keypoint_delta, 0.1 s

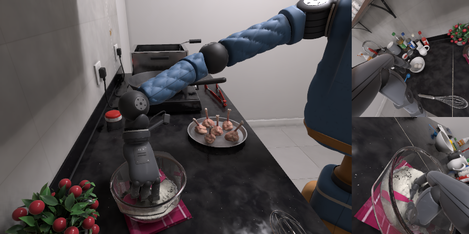R -83 417 387, -19 98 5, 39 13 -91, 0, tips 17 34 107, 25 53 109, 6 44 66, -13 41 59. L 248 61 224, 0 100 0, 65 0 76, 96, tips 17 13 122, 29 -106 123, 6 -107 125, -18 -107 121. Camera 429, 0 46 89, 100 1 0

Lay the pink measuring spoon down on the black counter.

R500495499499500505502501496t501504498i500496498m500500499r500500500 L500500500500500500500500500
